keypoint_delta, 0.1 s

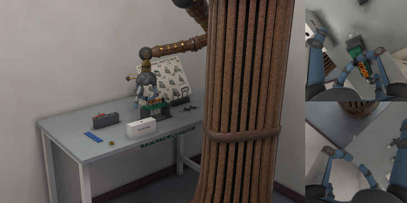R 492 740 2277, 1 100 0, -62 0 79, 32, tips 0 -25 163, 146 0 157, 0 26 163, -146 0 157. L -43 770 2075, 0 100 0, -85 0 53, 11, tips 0 15 162, 116 0 177, 0 -16 162, -116 0 177. Base. Camera 909, 0 35 94, 100 1 0

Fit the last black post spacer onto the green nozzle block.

R500500500503500496497500503t500500500i499500500m500500500r499500500 L500504500510501494490501506t500494496i500500500m501508495r499500499 B500500500
